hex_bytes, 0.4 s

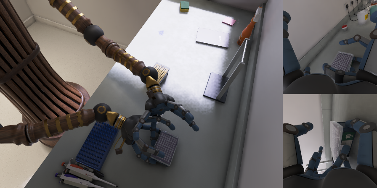R 95 747 243, 89 19 -41, 17 69 70, 145, tips 0 -83 179, 83 -8 179, -8 82 179, -83 0 179. L 118 663 245, 26 9 -96, -89 -36 -28, 195, tips 0 137 159, 137 0 162, 0 -137 162, -138 0 162. Camera 823, 1 84 55, 100 -1 0

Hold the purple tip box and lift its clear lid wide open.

80080080080080080054B80080080080D801806800800800800800800800800800800800800000800800800800800800800800800800800800
